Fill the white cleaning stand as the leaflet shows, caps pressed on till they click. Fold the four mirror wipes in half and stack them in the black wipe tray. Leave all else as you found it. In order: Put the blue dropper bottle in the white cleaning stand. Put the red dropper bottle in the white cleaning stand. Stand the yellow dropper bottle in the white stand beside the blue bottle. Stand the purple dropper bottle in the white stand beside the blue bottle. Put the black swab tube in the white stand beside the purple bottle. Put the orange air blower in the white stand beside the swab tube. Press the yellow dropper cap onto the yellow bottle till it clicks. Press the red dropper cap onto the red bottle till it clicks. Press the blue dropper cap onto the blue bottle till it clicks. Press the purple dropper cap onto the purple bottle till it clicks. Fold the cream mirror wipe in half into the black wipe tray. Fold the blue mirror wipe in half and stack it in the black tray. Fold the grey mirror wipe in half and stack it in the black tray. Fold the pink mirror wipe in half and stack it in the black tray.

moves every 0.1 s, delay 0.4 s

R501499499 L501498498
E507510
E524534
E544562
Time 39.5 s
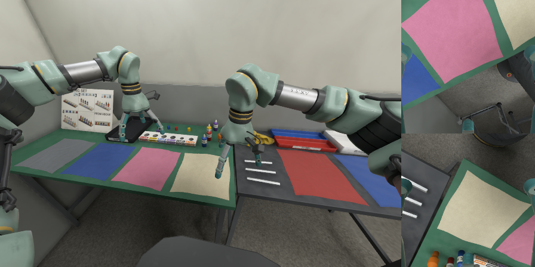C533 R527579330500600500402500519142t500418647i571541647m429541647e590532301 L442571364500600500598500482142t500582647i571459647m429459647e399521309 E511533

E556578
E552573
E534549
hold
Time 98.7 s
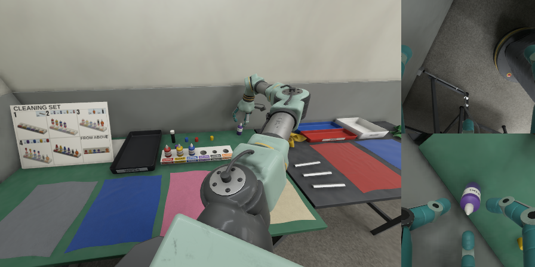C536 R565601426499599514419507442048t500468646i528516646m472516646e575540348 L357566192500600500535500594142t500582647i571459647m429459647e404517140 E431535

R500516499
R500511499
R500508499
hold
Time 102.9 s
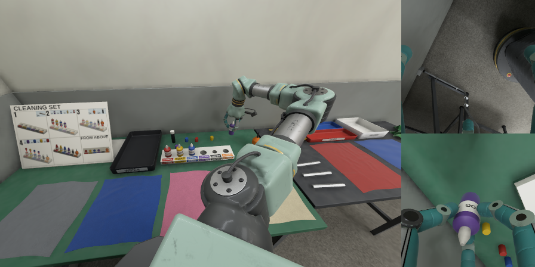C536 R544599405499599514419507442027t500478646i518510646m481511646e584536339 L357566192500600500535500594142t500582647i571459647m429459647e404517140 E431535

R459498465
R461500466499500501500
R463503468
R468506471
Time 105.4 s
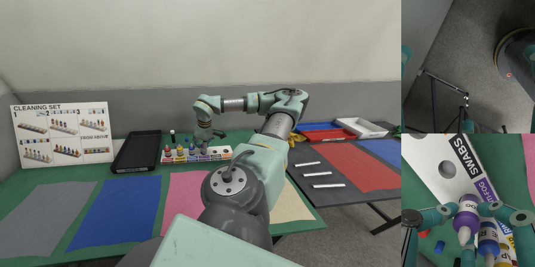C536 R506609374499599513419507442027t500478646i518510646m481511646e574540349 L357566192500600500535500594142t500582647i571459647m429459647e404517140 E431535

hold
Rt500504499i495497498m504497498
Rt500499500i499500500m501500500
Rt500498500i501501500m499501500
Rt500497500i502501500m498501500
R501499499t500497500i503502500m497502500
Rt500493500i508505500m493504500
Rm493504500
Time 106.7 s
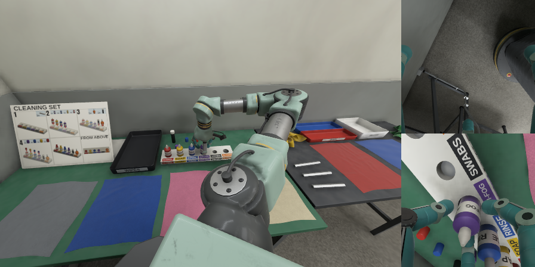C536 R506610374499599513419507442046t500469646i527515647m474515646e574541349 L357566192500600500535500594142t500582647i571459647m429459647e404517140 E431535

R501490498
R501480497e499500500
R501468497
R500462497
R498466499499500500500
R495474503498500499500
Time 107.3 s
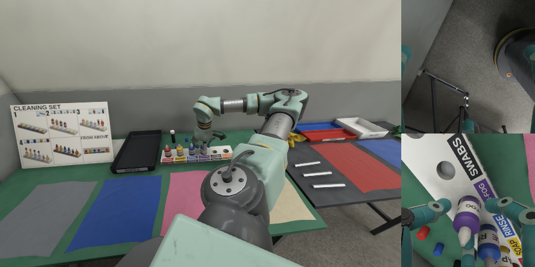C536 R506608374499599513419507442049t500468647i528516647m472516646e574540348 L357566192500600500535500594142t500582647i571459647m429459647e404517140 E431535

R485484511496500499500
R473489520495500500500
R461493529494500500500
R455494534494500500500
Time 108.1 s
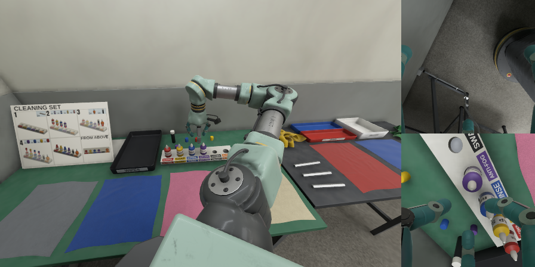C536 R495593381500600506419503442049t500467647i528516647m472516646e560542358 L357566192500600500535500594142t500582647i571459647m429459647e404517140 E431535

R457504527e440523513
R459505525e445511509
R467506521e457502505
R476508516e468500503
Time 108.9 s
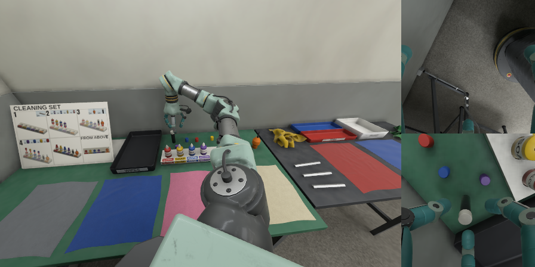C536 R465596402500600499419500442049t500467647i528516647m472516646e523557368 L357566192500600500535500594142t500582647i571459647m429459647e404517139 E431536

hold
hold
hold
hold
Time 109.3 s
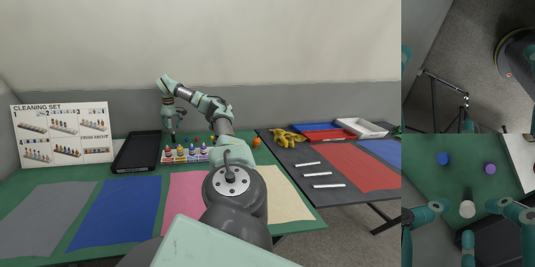C536 R462600404500600500419500442049t500467647i528516647m472516646e521557368 L357566192500600500535500594142t500582647i571459647m429459647e404516139 E431535

R501501499t500504500i496498500m503498500
R501504499t500505500i495497500m504498500
R501509499t500505500m504498500
R501512499t500502499i498498499
R501516499t500505498i493496497m507496498
R501517499t500501499i497498499m502499499
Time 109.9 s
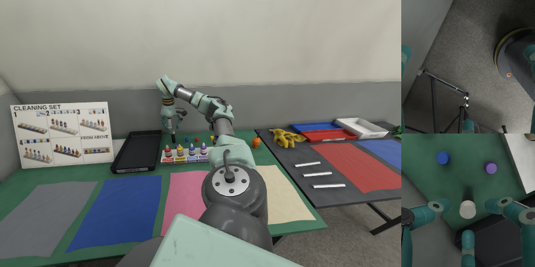C536 R462601404500600500419500442045t500469647i526515647m473515646e521557368 L357566192500600500535500594142t500582647i571459647m429459647e404517139 E431535

R501516499t500504499i494497498m506497498
R501514499t500507498i491495496m508495496
R501510499
R500506499t500496502i506504503m495503503
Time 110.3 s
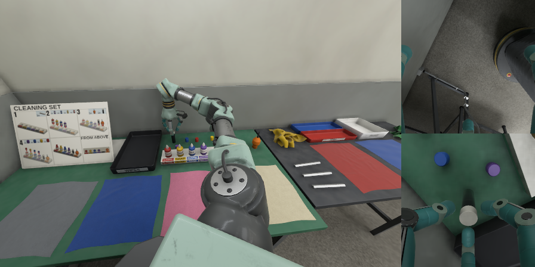C536 R462606404500600500419500442033t500475645i521512645m479512646e522560368 L357566192500600500535500594142t500582647i571459647m429459647e404517139 E431535

R500503499t500493503i510506504m492505504
Rt500493503i510506504m492505504
Rt500498501i504502501m497502501
R501498498
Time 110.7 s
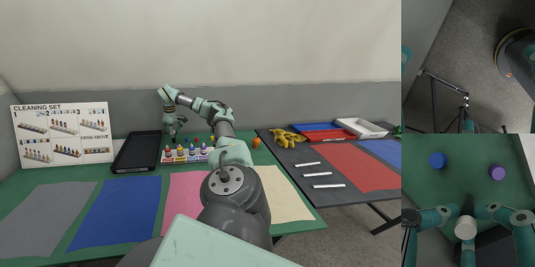C536 R462611404500600500419500442019t500480644i513508642m485509642e523561368 L357566192500600500535500594142t500582647i571459647m429459647e404517139 E431535

hold
hold
Rt500505500i497498500m504498500
Rt500506500i496498500m504497500
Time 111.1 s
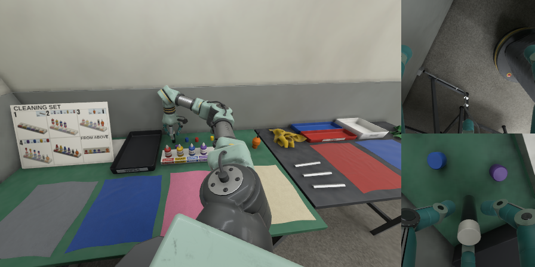C536 R462612404500600500419500442038t500473647i523514646m477513647e523562368 L357566192500600500535500594142t500582647i571459647m429459647e404517139 E431535

Rt500506500i496498500m504497500
Rt500506500i496498500m505497500
Rt500506500i496498500m505497500
Rt500506500i496497500m505497500
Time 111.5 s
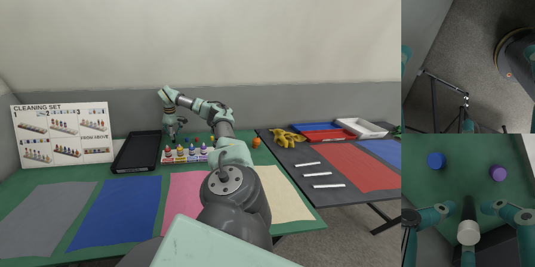C536 R462612404500600500419500442031t500477647i521512646m480512647e523562368 L357566192500600500535500594142t500582647i571459647m429459647e404517139 E431535

Rt500506500i496497500m505497500
Rt500502499i499499499m502499499
Rt500504497i495497497m506497496
Rt500507496i491495495m510494494
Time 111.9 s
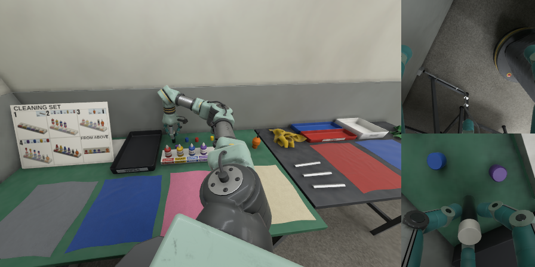C536 R462612404500600500419500442020t500484647i517510647m484509647e523562368 L357566192500600500535500594142t500582647i571459647m429459647e404517139 E431535

Rt500508496i490494495
hold
hold
R501490499i491495496
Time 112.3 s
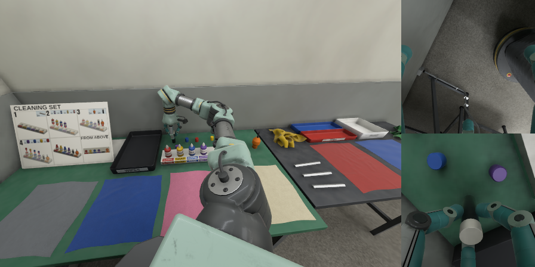C536 R462612404500600500419500442018t500485646i516509646m486508646e523562368 L357566192500600500535500594142t500582647i571459647m429459647e404517140 E431535

R501480498499500499500
R502470498498500498500
R504467497
R509473496
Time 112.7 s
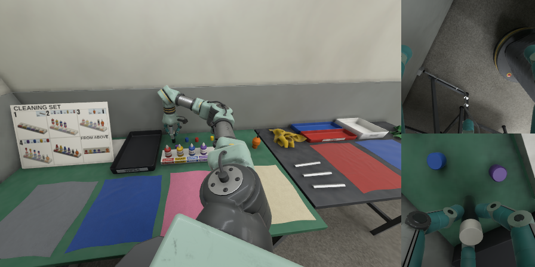C536 R462611404500600500419500442017t500486646i516509646m486508646e523561368 L357566192500600500535500594142t500582647i571459647m429459647e404517139 E431535

R517481495499500499500e512489500
R529488493e525489499
R540491492e536490496
R550493491
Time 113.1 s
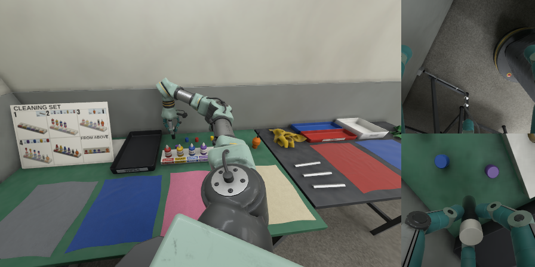C536 R464601404502600499419500442017t500486646i516509646m486508646e522557368 L357566192500600500535500594142t500582647i571459647m429459647e404517139 E431535

R556495490
R559495488
R560495486500500500500
R557496484
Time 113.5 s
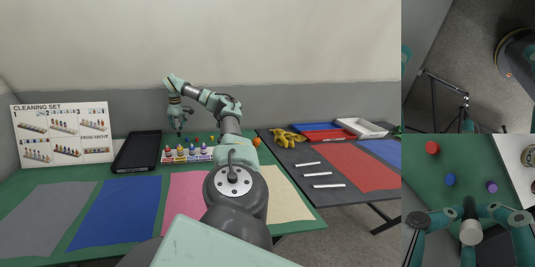C536 R476598402502600498419501442017t500486646i516509646m486508646e534553367 L357566192500600500535500594142t500582647i571459647m429459647e404516139 E431535

R553497482
R547498478
R542499473
R538500466
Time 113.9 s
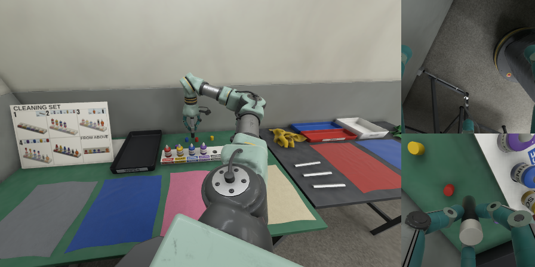C536 R497597398502600498419501442017t500486646i516509646m486508646e554548361 L357566192500600500535500594142t500582647i571459647m429459647e404517140 E431535

R534501462
R528504465
R520506471
R513509480
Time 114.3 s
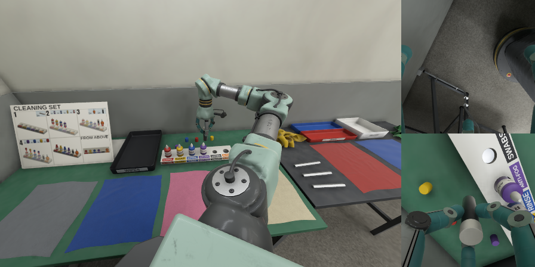C536 R512597389502600498419501442017t500486646i516509646m486508646e570544352 L357566192500600500535500594142t500582647i571459647m429459647e404517140 E431535

R507510486
R504507492
R502503496
hold
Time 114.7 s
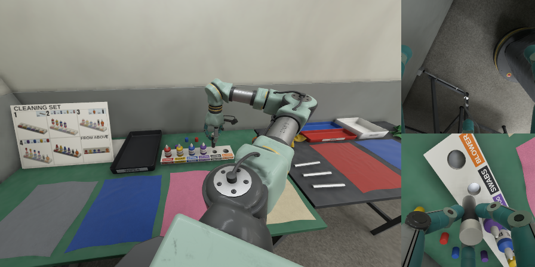C536 R520599379502600498419501442017t500486646i516509646m486508646e580543344 L357566192500600500535500594142t500582647i571459647m429459647e404517140 E431535

hold
Ri490496496
hold
R500499499
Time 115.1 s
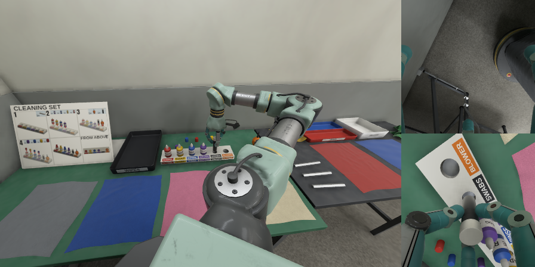C536 R521602377502600498419501442017t500486646i516509646m486508646e581543343 L357566192500600500535500594142t500582647i571459647m429459647e404517140 E431535

R501501500
R501503500
R501505499
R501506499
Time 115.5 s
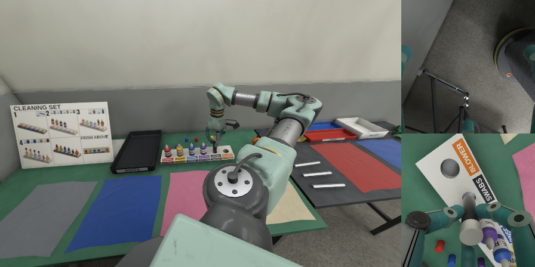C536 R521602377502600498419501442017t500486646i516510646m486508646e581543343 L357566192500600500535500594142t500582647i571459647m429459647e404517140 E431535

R501507498
R500507499
R500507499e499508502
R500507499e499508502
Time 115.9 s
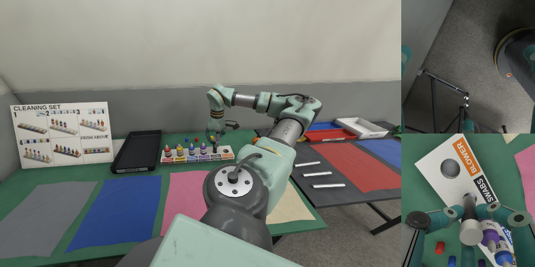C536 R521604377502600498419501442017t500486646i516510646m486508646e581544343 L357566192500600500535500594142t500582647i571459647m429459647e404517140 E431535

R501506499e498505502
R501504499
R501502499i491494495
hold
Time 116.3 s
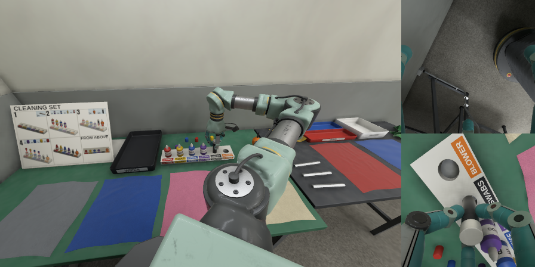C536 R521607377502600498419500442017t500486646i516510646m486508646e581546344 L357566192500600500535500594142t500582647i571459647m429459647e404517140 E431535

hold
hold
Rt500505498i493496497m507496497
Rt500502499i498499499m502499499
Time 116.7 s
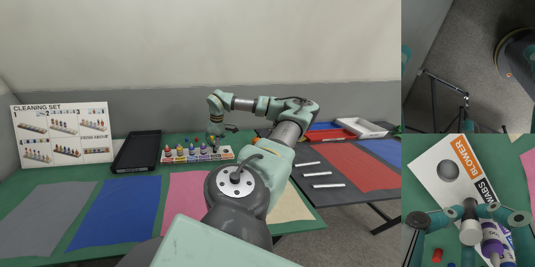C536 R521608377502600498419501442017t500486646i516509646m486508646e581546344 L357566192500600500535500594142t500582647i571459647m429459647e404517140 E431535

Rt500499500i501500500m499500500
Rt500498500i502501500m498501500
Rt500497500i503501500m497502500
Rt500496500i503502500m497502500
Rt500490500i507504500m493504500
Ri504503500
Ri503502500
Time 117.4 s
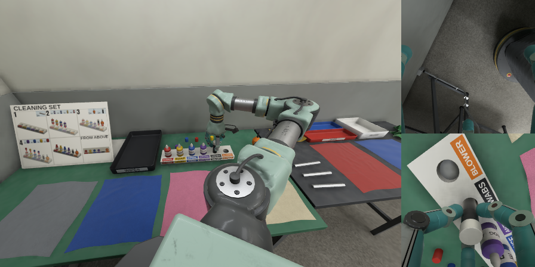C536 R521608377502600498419501442022t500483647i518510646m483509647e581546343 L357566192500600500535500594142t500582647i571459647m429459647e404517140 E431535

hold
Rt500499500
hold
hold
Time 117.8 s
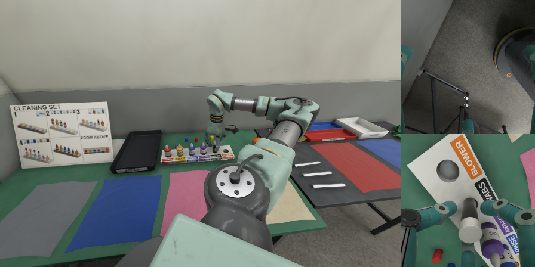C536 R521608377502600498419501442038t500473647i523514646m477513647e581546343 L357566192500600500535500594142t500582647i571459647m429459647e404517140 E431535

R500491498t500492500i507504500m493504500
R501481498501500501500t500487500i511506500m489507500
R501469498t500489500m490506500
R502463498502500502500
R504467499
R509476501
R519484505
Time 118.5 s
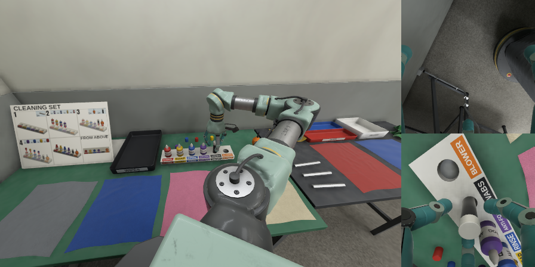C536 R521605377502600498419500442056t500463647i531518646m469518647e582545343 L357566192500600500535500594142t500582647i571459647m429459647e404517140 E431535

R531488509
R543490512e517494480
R552491514
R558493516
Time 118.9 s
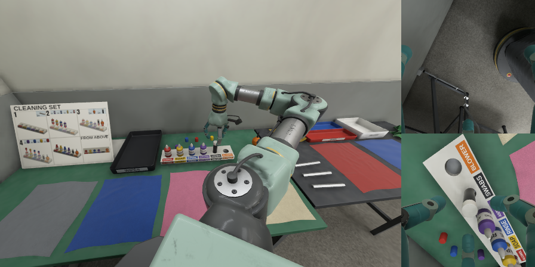C536 R523595378500600500419500442064t500460647i534520646m466520647e583541341 L357566192500600500535500594142t500582647i571459647m429459647e404517140 E431535

R561494517501500500500
R560495516
R558497515
R557498514e507495488
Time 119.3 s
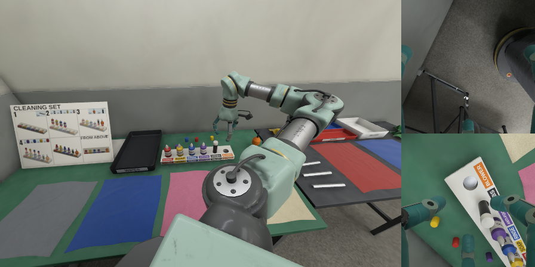C536 R538591382500600499419500442064t500460647i534520646m465520647e590538333 L357566192500600500535500594142t500582647i571459647m429459647e404517140 E431535

R557500514e505498492
R554502512e503500496
R549505510e502501498
R534510507e501505500
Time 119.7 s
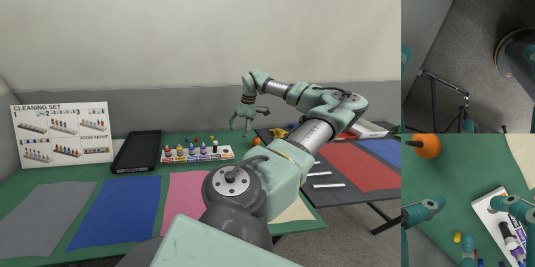C536 R559590389500600500419500442064t500460647i534520646m465520647e593535326 L357566192500600500535500594142t500582647i571459647m429459647e404516140 E431535

R520515503e502509500
R508518501e502513501
R503516499
R501511499
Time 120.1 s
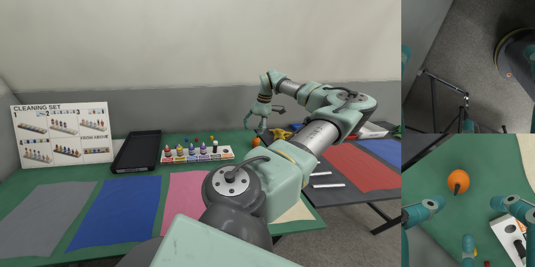C536 R577592393499600500419499442064t500460647i534520646m465520647e594535325 L357566192500600500535500594142t500582647i571459647m429459647e403517140 E431535

hold
hold
hold
R501502499t500503500i497499500m503498500
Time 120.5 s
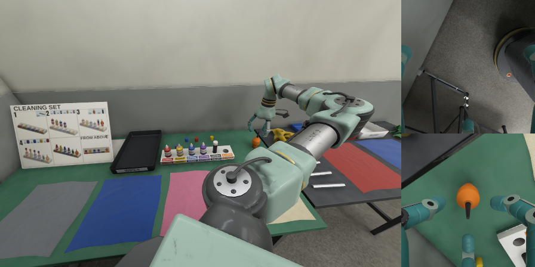C536 R580598394500600500419500442064t500460647i534520646m465520647e595539325 L357566192500600500535500594142t500582647i571459647m429459647e403517140 E431535

R501506499t500504499i496498499m505497499
R500511499t500503500i498499500m502499500
R500515499t500503499i497498499m504498499
R500518499t500500501i500500501m499500500
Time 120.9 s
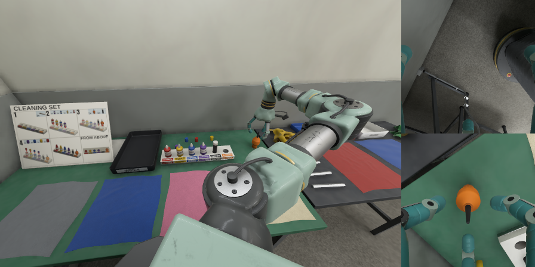C536 R580599394500600500419500442063t500461647i534520646m466520647e595540325 L357566192500600500535500594142t500582647i571459647m429459647e403517140 E431535

R500520499t500499500
R500519499
R500517499
R501513499
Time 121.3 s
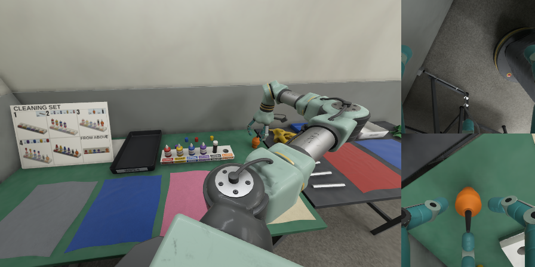C536 R580605394500600500419500442055t500464646i531518646m470518646e595543325 L357566192500600500535500594142t500582647i571459647m429459647e403517140 E431535

R501509499
hold
hold
hold
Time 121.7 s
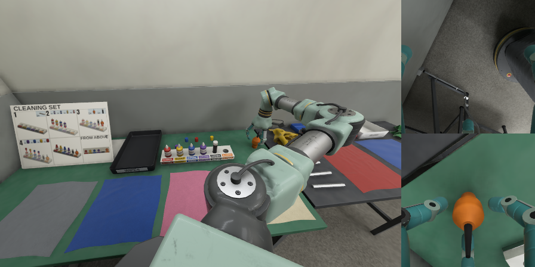C536 R580612394500600500419500442058t500463646i532519647m468518646e596546326 L357566192500600500535500594142t500582647i571459647m429459647e403517140 E431535

Rt500504500i496497499m503499500
Ri495497500m504498500
Rt500504500
Rt500504500i496498500m504498500
Rt500504500i496497500m504498500
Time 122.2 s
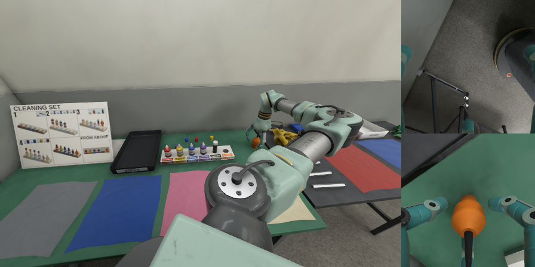C536 R580613394500600500419500442056t500464646i531518647m469518646e596547326 L357566192500600500535500594142t500582647i571459647m429459647e403517140 E431535

Rt500504500i496497500
Rt500504500i496498500m503498500
Rt500504500i495498500m503498500
Rt500504500i499500500m503498500
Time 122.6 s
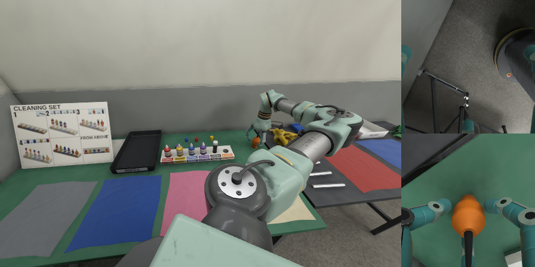C536 R580613394500600500419500442045t500469646i526515647m473515646e596547326 L357566192500600500535500594142t500582647i571459647m429459647e403517140 E431535

Rt500501500i498499499m501500500
Rt500504498i493496497m506497498
Rt500507497i488493495m510494496
Rt500506498i491494497m509495497
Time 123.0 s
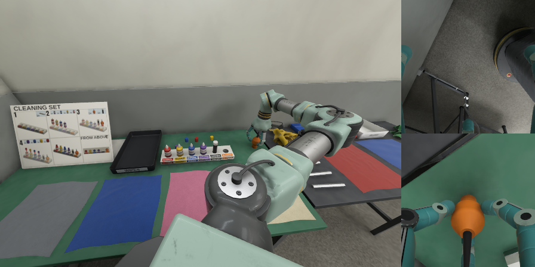C536 R580613394500600500419500442039t500473647i523513647m475514647e596547326 L357566192500600500535500594142t500582647i571459647m429459647e403517140 E431535

Ri492495497
Rm508496497
hold
hold
